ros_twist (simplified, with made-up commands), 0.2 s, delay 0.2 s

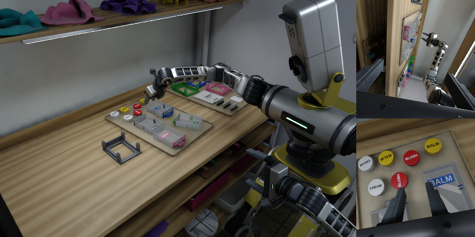R 269 -701 101, 12 -58 -81, -98 -20 0, 36. L 266 -28 146, 0 -99 -17, 0 -17 99, 110. Base. Camera 831 368 738, -48 -70 -53, -82 57 1

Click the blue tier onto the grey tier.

right_twist: {linear: {x: -0.164, y: -0.226, z: 0.003}, angular: {x: 0.10, y: 0.02, z: 0.03}}
right_gripper: {position: 0.036}
left_twist: {linear: {x: 0.000, y: 0.000, z: 0.000}, angular: {x: 0.00, y: 0.00, z: 0.00}}
left_gripper: {position: 0.110}
cmd_vel: {linear: {x: 0.000, y: 0.000}, angular: {z: 0.00}}
